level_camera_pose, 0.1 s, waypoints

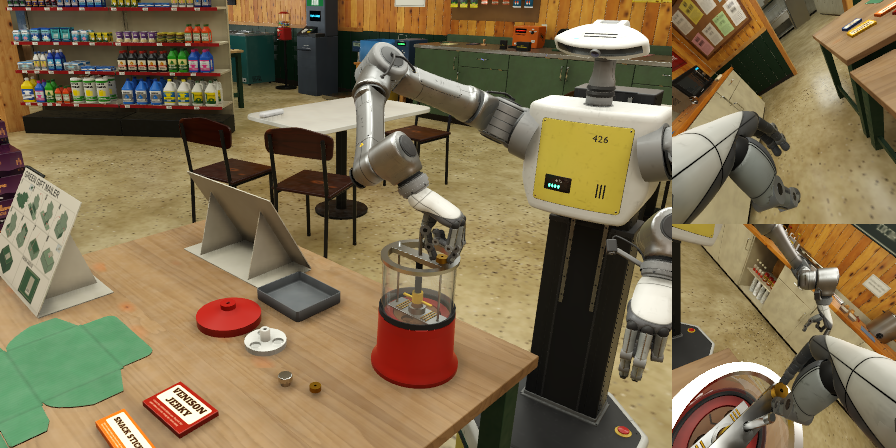R 218 502 1080, -1 100 0, 89 0 -45, 9, tips 16 33 134, 16 69 135, 7 48 76, -11 44 67. L 511 589 835, 0 100 0, 49 0 87, 56, tips 13 -15 134, 26 -87 135, 7 -87 135, -11 -43 72. Base. Camera 794, 0 37 93, 100 0 0
R555625520499600500589500455009t500500500i500500500m500500500r500500500 L628647459500600500549500587056t500500500i500500500m500500500r500500500 B500500500

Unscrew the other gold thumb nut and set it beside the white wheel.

R554625520499600500599501510000t501515495i502484495m500500497r500501496 Lr500499500 B500499500
